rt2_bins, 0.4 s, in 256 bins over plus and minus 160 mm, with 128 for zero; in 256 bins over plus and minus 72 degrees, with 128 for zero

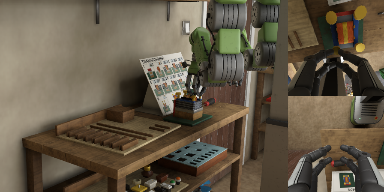R 332 -504 135, 0 0 -100, 0 100 0, 22, tips 18 -19 147, 18 19 147, -18 19 147, -18 -19 146. L 351 -121 141, 1 0 -100, -18 -98 0, 9, tips 18 12 146, 18 -13 146, -18 -5 143, -18 6 143. Base. Camera -513 1476 536, 57 -79 -22, -81 -59 2

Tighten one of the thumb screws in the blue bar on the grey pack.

0 128 128 128 128 128 128 209 128 128 128 128 128 128 128 128 128 128 128 128 128 129 133 128 129 169 221 128 141 132 128 113 133 128 111 133 128 144 134 128 128 128
